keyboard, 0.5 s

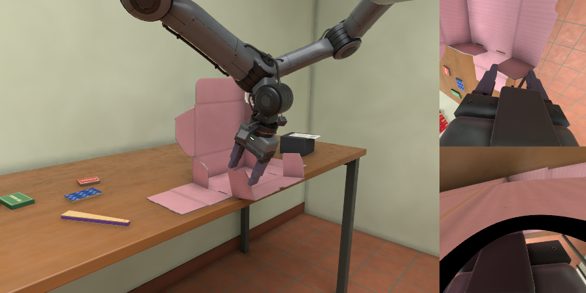R 142 270 1060, -1 100 1, 71 0 70, 2. L 60 243 791, -30 91 30, 65 42 -64, 64. Base. Camera 326, 0 22 98, 100 0 0

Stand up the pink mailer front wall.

R> x2 L> a30 r16 w30 k8 l8 x1
